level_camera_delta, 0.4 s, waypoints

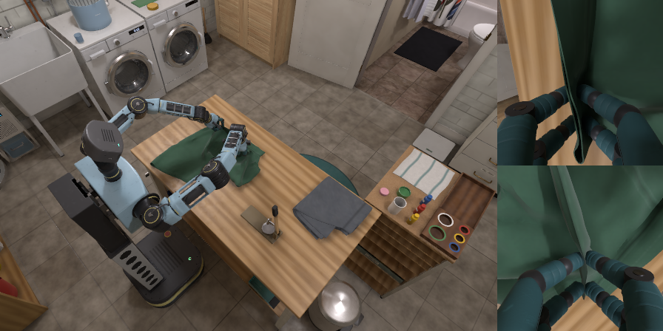R -27 1260 963, 9 98 19, 9 -20 98, 0, tips 18 -3 131, 19 12 132, -19 12 131, -19 -3 131. L -169 1296 1187, 38 84 39, -58 55 -60, 0, tips 20 3 132, 19 -12 132, -19 -7 132, -19 8 132. Base. Camera 1334, 0 82 57, 100 -1 0

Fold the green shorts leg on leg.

R505490494t501525483i500461473m500465477r500533474 L500500500500500500501t499474483i500540473m500537472r500464473 B500500500
